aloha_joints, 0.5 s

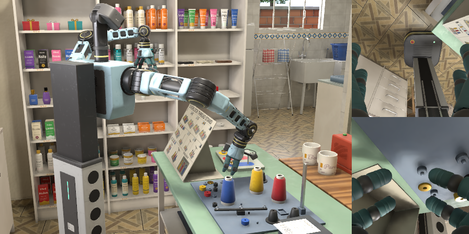R joints 76 93 -111 88 110 -68 137, 296 -502 51, -16 29 -94, -88 -48 0, 35, tips 19 -26 110, 19 26 110, -19 25 110, -19 -25 110. L joints 128 34 -107 89 -59 97 -38, 471 146 418, 0 0 -100, 0 -100 0, 112, tips 19 66 131, 19 -66 131, -19 -66 131, -19 66 131. Torso joints 736. Base. Camera -1008 -1306 672, 75 62 -24, 64 -77 -1
[2.241, 0.601, -1.863, 1.551, -1.030, 1.691, -0.668, 1.00, 0.019, 0.066, 0.131, 0.019, -0.066, 0.131, -0.019, -0.066, 0.131, -0.019, 0.066, 0.131, 1.331, 1.617, -1.932, 1.528, 1.914, -1.179, 2.395, 0.32, 0.019, -0.026, 0.110, 0.019, 0.026, 0.110, -0.019, 0.025, 0.110, -0.019, -0.025, 0.110, 0.736, 0.000, 0.000, 0.000]

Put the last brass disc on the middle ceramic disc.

[2.243, 0.595, -1.868, 1.545, -1.028, 1.689, -0.671, 1.00, 0.019, 0.066, 0.131, 0.019, -0.066, 0.131, -0.019, -0.066, 0.131, -0.019, 0.066, 0.131, 1.379, 1.811, -2.090, 1.887, 1.749, -1.041, 2.572, 0.31, 0.019, -0.025, 0.110, 0.019, 0.026, 0.110, -0.019, 0.026, 0.110, -0.019, -0.025, 0.110, 0.736, 0.000, 0.000, 0.000]
